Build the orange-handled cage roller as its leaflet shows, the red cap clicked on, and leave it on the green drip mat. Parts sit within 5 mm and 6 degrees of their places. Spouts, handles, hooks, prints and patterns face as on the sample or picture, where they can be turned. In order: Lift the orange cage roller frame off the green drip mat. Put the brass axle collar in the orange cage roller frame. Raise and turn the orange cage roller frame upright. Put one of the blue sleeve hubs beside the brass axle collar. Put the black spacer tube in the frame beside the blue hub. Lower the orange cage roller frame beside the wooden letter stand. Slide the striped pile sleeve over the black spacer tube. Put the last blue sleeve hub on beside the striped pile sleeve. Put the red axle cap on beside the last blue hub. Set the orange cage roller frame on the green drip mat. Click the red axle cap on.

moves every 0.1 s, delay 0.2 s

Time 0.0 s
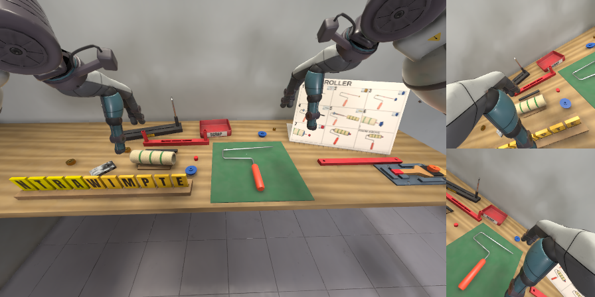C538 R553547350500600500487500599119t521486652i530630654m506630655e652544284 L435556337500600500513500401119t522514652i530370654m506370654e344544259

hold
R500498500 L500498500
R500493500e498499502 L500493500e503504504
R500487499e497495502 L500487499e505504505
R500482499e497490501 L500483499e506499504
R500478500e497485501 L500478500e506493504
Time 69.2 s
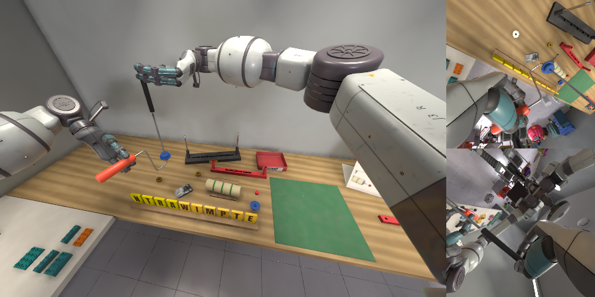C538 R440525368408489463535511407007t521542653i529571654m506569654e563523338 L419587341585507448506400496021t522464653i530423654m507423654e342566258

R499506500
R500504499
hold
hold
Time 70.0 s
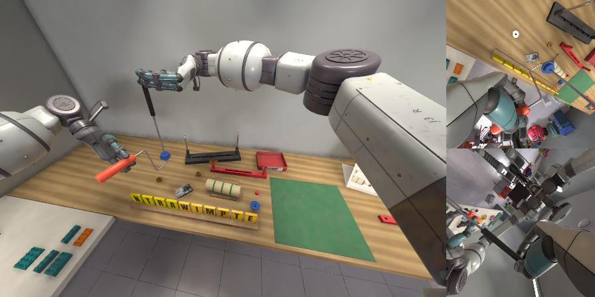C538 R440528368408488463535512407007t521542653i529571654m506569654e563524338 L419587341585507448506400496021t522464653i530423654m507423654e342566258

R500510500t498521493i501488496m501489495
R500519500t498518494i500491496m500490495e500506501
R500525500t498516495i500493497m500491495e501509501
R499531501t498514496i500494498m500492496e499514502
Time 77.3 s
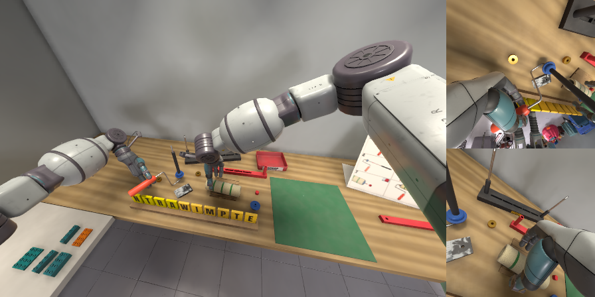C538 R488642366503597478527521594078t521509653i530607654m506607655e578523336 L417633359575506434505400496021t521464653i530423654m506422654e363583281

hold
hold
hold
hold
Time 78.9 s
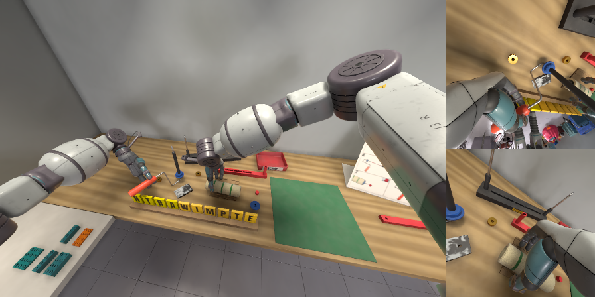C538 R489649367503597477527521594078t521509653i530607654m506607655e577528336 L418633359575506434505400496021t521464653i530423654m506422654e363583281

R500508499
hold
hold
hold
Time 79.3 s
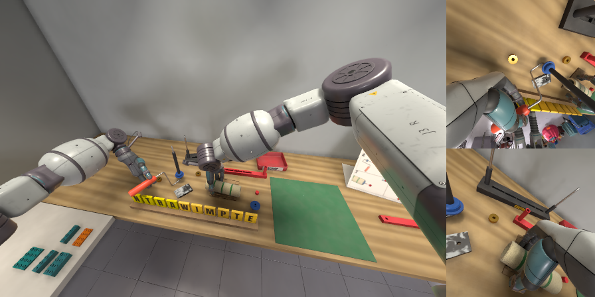C538 R489653367503597477527521594078t521509653i530607654m506607655e576530337 L418633359575506434505400496021t521464653i530423654m506422654e363583281

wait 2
Rt500505500i500495500m500496500
Rt500507500i500494500m500495500
Ri500494500m500495500
Rt500505500i500494500m500495500
Rt500504500i500495500m500495500
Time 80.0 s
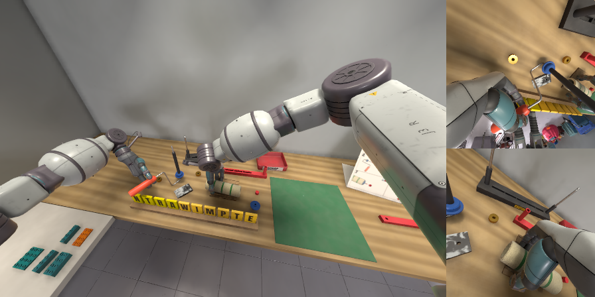C538 R489653367503597477527521594069t522514653i530602654m506603655e576530337 L418633359575506434505400496021t521464653i530423654m506422654e363583281

Rt500504500i500495500m500495500
Rt500504500i500495500m500495500 Lt505469489
Rt500504500i500496500m500495500
Rt500504500i500496500m500495500
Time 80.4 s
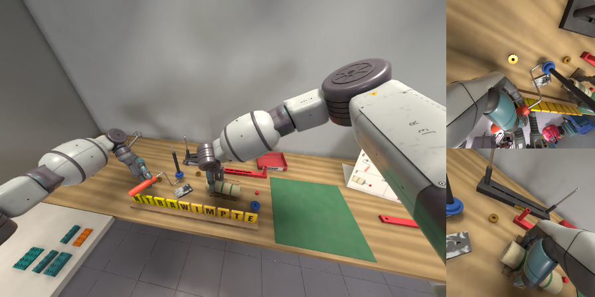C538 R489653367503597477527521594058t522519653i530596654m506597655e576530337 L418633359575506434505400496021t521464653i530423654m506422654e363583281

R500500500t500499500i500501500m500495500
Rt500501500i500499500m500499500
Rt500507499i500496499m500499499
Rt501514499i500492499m500498499
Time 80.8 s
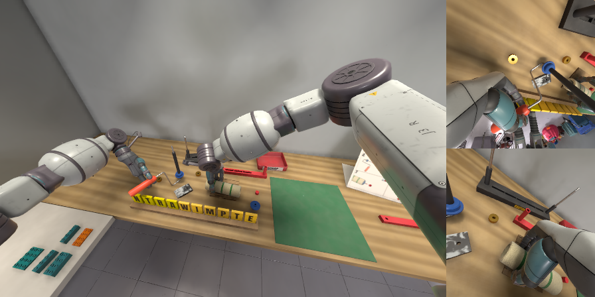C538 R489653367503597478527521594053t522520653i530593654m506593655e576530337 L418633359575506434505400496021t521464653i530423654m506422654e363583281

Rt501515498i500492499m500496499
R500498500i500491499m500495499
R500495500m500494499
R500487500
R499478500t500514498
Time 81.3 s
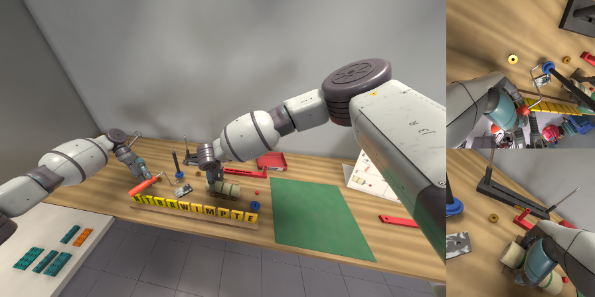C538 R489653367503597477527521594050t522522653i530592654m506593654e576530337 L418633359575506434505400496021t521464653i530423654m506422654e363583281

R499469499
R499464499e504477495
R497461498501502501500e504474494
R493460493502504502500e503476494
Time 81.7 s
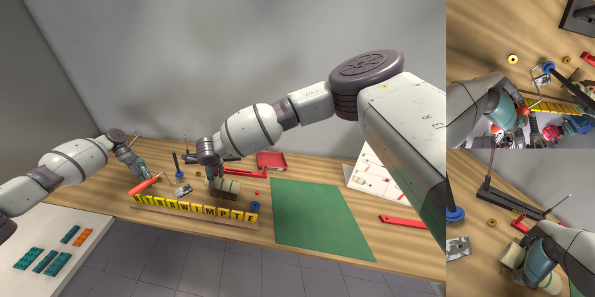C538 R489642367503597478527521594050t521522653i530592654m506593655e579522335 L418633359575506434505400496021t521464653i530423654m506422654e363583281

R487461486504506504500e500479495
R480459481507509506500e497478495 Le500501500
R477459475508512507500e493480497
R474455474509514509500e488476495
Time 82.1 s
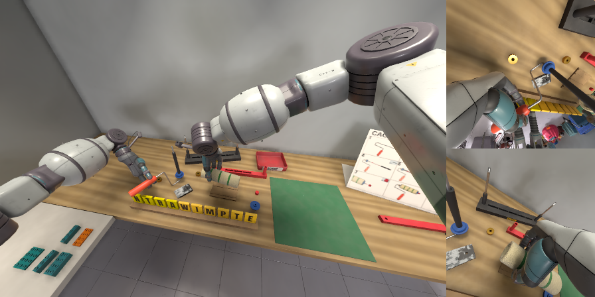C538 R484625363496598483533517593050t521522653i530592654m506593655e579512333 L418632358575506434505400496021t521464653i530423654m506422654e363583281

R474462472509514509500
R473461473509514509500
R472458473509513509500
R473459472509513508500e472477495
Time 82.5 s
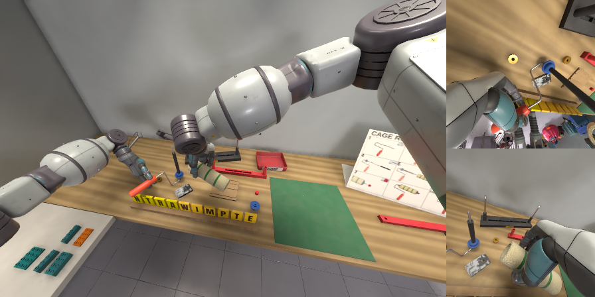C538 R473607353481598500550510586050t521522653i530592654m506593655e573504331 L418633359575506434504400496021t521464653i530423654m506422654e364584282

R473459472509514508500e469475494
R473459472509514509500e467477493
R472459473509514509500e465478492
R472460473509514509500e462477490
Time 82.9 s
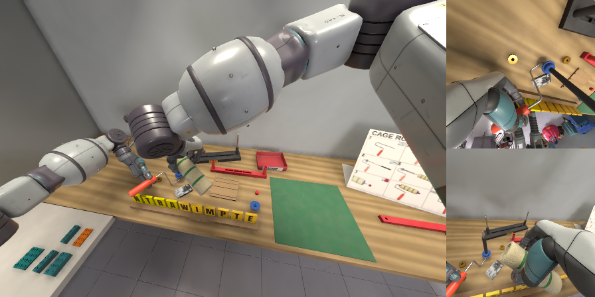C538 R461589342470593519566506575050t521522653i530592654m506593655e561494329 L418633359575506434504400496021t521464653i530423654m506422654e364583281

R472461473509513509500e459478487
R472459473509513509500e459477484
R473462474509513508500 L500500499
R474464479510513508500
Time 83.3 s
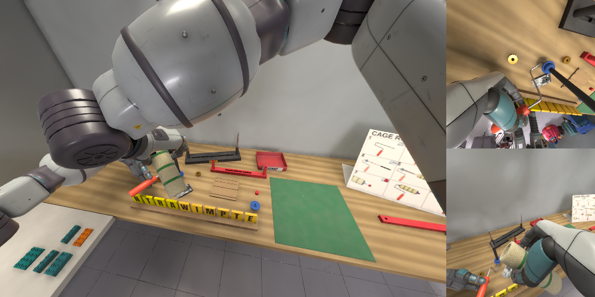C538 R449571331463584539579507561050t521522653i530592654m506593655e544484323 L418633359575506434504400496021t521464653i530423654m506422654e364584281

R480473492511510509500
R488485510513506509500
R497497529515502508500
R503505543516499508500
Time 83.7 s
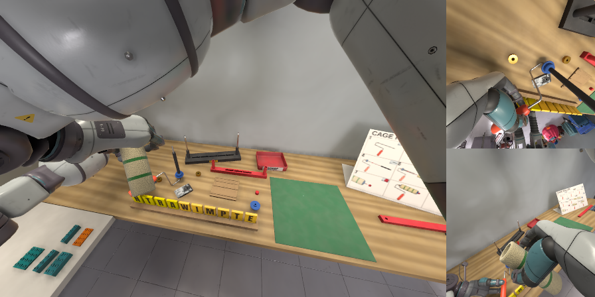C538 R439557326461572558587509549050t521522653i530592654m506593655e532478318 L418633359575506434504400496021t521464653i530423654m506422654e364584282

R505510549517498508500t502514498e507505505
R506511550518498507500
R505511550518498507500
R505512550518498507500
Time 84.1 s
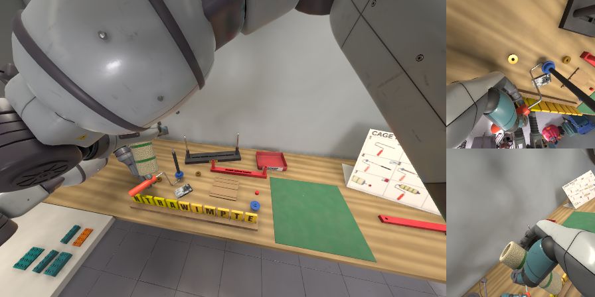C538 R439558344453550572586507551050t522522653i530592654m506593655e533480319 L418633359575506434505400496021t521464653i530423654m506422654e363583281

R506512551518498507500
R506512551518498508500e497518510
R505513544516498507500
R503513533512498505500
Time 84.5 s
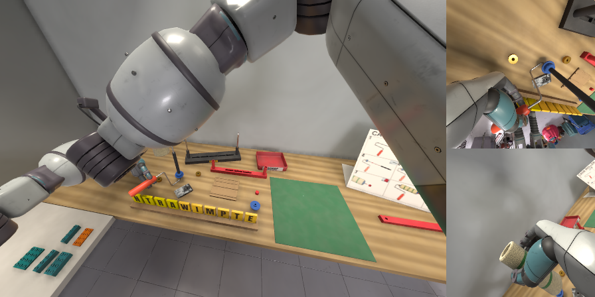C538 R441562367447524581584502555050t522522653i530592654m506592655e533487324 L418633359575506434505400496021t521464653i530423654m506422654e363584281

R502512520508499503500
R501509508
R500506501
hold
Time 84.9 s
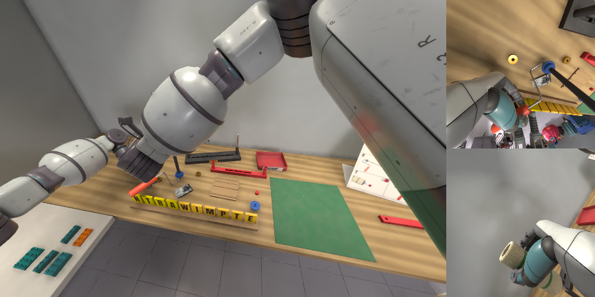C538 R441566379444507582582499557050t522522653i530592654m506592655e531493326 L418633359575506434505400496021t521464653i530423654m506422654e363584281

hold
hold
hold
hold
R502502501 Lt505468488
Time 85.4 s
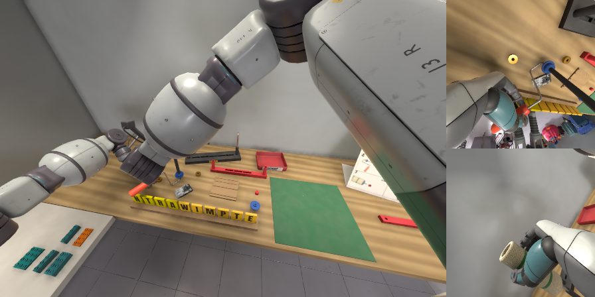C538 R441567380444507582582499557050t522522653i530592654m506592655e531494327 L418633359575506434505400496021t521464653i530423654m506422654e363584281

R504506501501500501500
R505515501501500502500
R504524502
R502532502e501532513
R501539501e501541516
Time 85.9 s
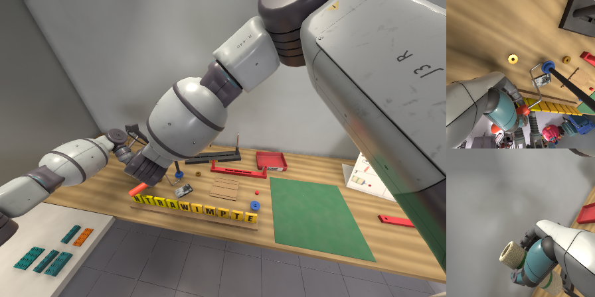C538 R443572380444506582582500557050t522522653i530592654m506592655e530499329 L418633359575506434505400496021t521464653i530423654m506422654e363584281

R501542501500500501500e497539512
R499541501e496539510
R498541501e499543510
R500543501e498543508
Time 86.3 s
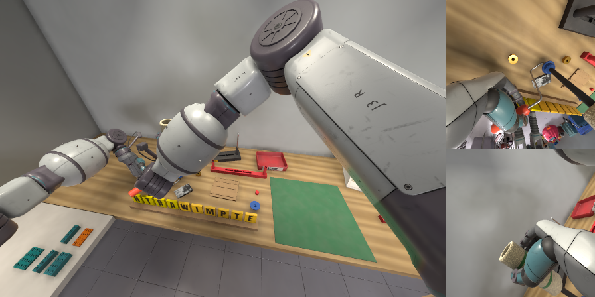C538 R443588381443505582582501557050t522522653i530592654m506592655e530516334 L418633359575506434505400496021t521464653i530423654m506422654e363583281

R500541501e496539505
R499537501
R500534499
R500525499e490515499
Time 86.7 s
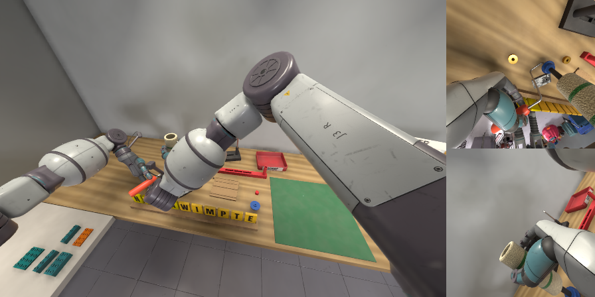C538 R443606381444505582583501556050t522522653i530592654m506592655e528533337 L418633359575506434505400496021t522464653i530423654m506422654e364584281

R500515500
R499507500
R500503500
hold
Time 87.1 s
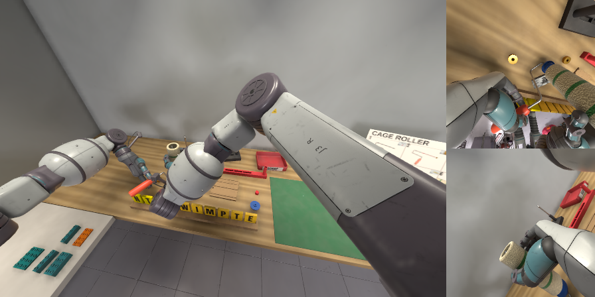C538 R443616381443505582582501557050t522522653i530592654m506592655e525538336 L418633359575506434504400496021t521464653i530423654m506422654e364584281

hold
hold
hold
R500502500t501523496i499486498m501492498
R499504501t502532493i499480496m501489497
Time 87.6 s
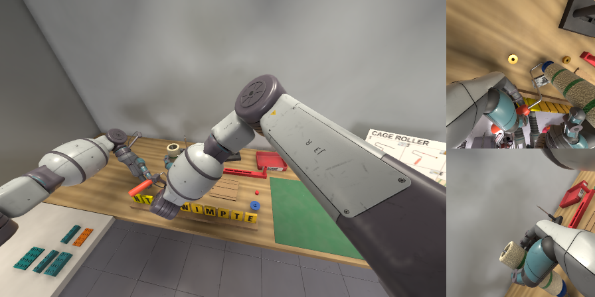C538 R442616381443505582582501557050t522522653i530592654m506592655e525538336 L418633359575506434505400496021t521464653i530423654m506422654e363584281

R499507501t502533492i499479495m501488497
R499509501t502534492i500478495m500487497e495504499
R500511500e492504498
R500512500t502534491
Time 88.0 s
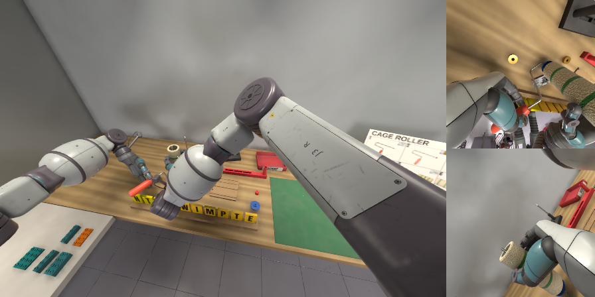C538 R442619382443505582582501557048t522523653i529592654m506592655e524540336 L418633359575506434505400496021t521464653i530423654m506422654e363584281

R500513500
R500510501
hold
R500505500
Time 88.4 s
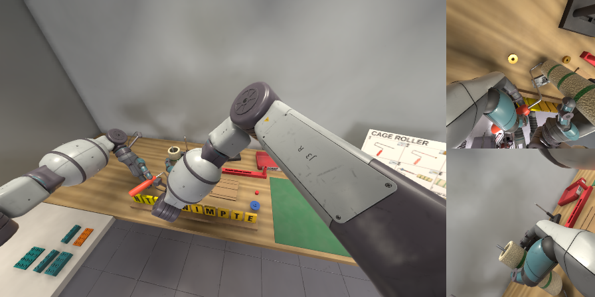C538 R442622383444504582582500557048t524523653i531592655m506592655e522542336 L418633359575506434505400496021t522464653i530423654m506422654e363584282

R499502500
R499499500
hold
R500500500
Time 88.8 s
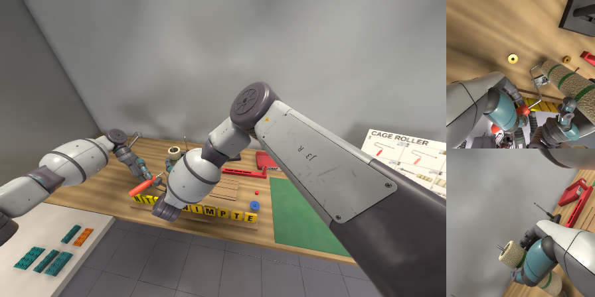C538 R442621382443505582582500557048t523523653i530592655m506592655e522542336 L418633359575506434505400496021t521464653i530423654m506422654e363584281

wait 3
Rt502526494i500483496m500490497
Rt501509499i500494499m500497499
Rt500499500i500501500m500501500
hold
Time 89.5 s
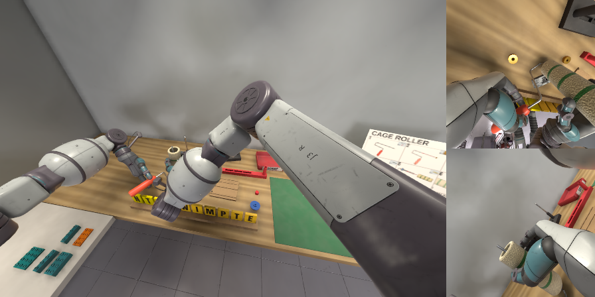C538 R442621382443505582582500557050t523522653i530592654m506592655e522541336 L418633359575506434505400496021t521464653i530423654m506422654e363584281

Ri500501500m500501500
Rt500500499i500501500m500501500
Rt500498500i500503500m500503500
Rt499494500i500506500m500506500
Rt499495500m500504500
Rt499498500i500502500
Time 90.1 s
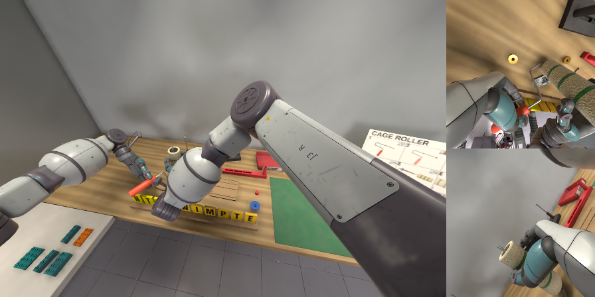C538 R442621382443505582582501557056t523519653i530596655m506596655e523541336 L418633359575506434505400496021t521464653i530423654m506422654e363584281

R501500499t499501500
R503499496
R507498491
R512497483
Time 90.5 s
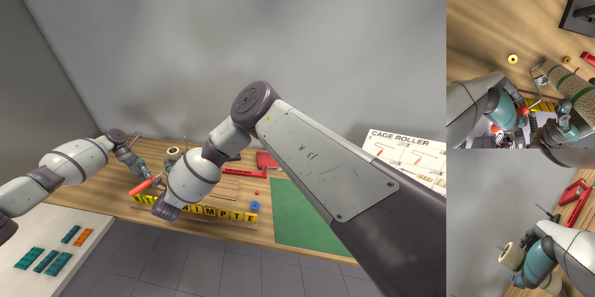C538 R442621382443505582582501557062t522517653i530599655m506599655e523541336 L418633359575506434505400496021t521464653i530423654m506422654e364584281

R517497475
R520496472499500499500
R521496472497500498500
R521498476494501496500
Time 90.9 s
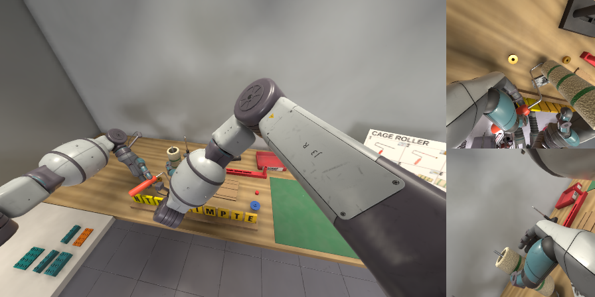C538 R448620373443506582582501557061t521517653i530599655m506599655e527539337 L418633359575506434504400496021t521464653i530423654m506422654e364584281

R521501480491502494500
R521503484487502493500
R521504487485503491500e527490504
R520504488484503490500e531495504
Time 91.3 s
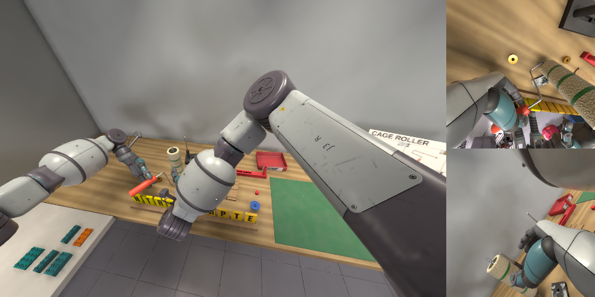C538 R458620363446519582583501555061t521517653i530599655m506599655e534534338 L418633359575506434504400496021t521464653i530423654m506422654e364584281

R520505489484502490500
R520504489484502491500
R520504489485502491500
R520505489484502490500
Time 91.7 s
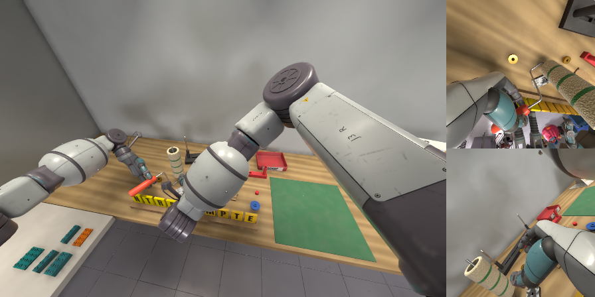C538 R467623358453545576586501552061t521517653i530599655m506599655e546531339 L418633359575506434505400496021t521464653i530423654m506422654e363583281

R520505489484503490500
R523505490484503490500
R526507491484502491500
R532509492484501491500
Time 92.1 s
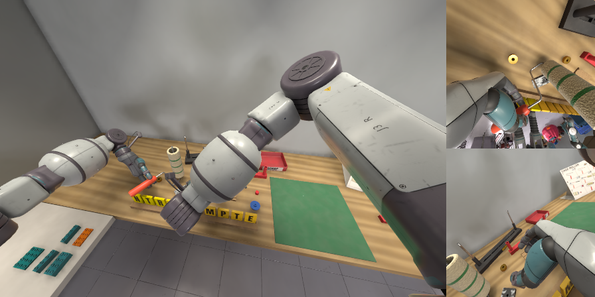C538 R477626352464568564588501548061t521517653i530599655m506599655e554526339 L418633359575506434505400496021t521464653i530423654m506422654e363584281

R538511493484501491500
R543513494483501491500e534491494
R545514495483501491500
R546514496484501491500
